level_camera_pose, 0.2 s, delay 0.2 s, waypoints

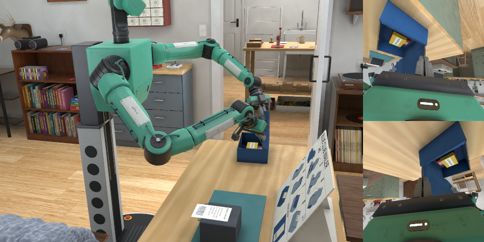R 323 596 1487, 50 73 46, -69 1 72, 2. L 389 598 1736, 20 74 -64, 96 -1 29, 2. Base. Camera 1563, -1 32 95, 100 4 0
R581649622550573546431501572002 L597650684520574436596499529002 B500500500

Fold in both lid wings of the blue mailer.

R579649623557573538443502582000 L595650683530574440590498543000
